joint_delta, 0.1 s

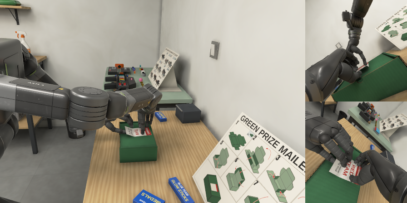R joints 83 19 -92 65 111 -53 -47, 552 0 865, 0 0 -100, 11 99 0, 42, tips 15 19 124, 21 76 125, 4 74 125, -13 75 122, -28 77 109. L joints 36 24 -77 108 -55 -69 88, 488 -4 875, 81 -11 -57, -56 9 -82, 24, tips 16 -27 123, 22 -66 125, 5 -66 125, -12 -61 121, -28 -65 109. Torso joints 282. Base. Camera 354 -852 1325, 26 90 -35, 97 -26 4

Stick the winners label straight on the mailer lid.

R490501499495500505491498t499501500i501500500m499500501r500500500 L499501500505502499497508t498508500i500499500m499499500r500494501l501496500 B500500500
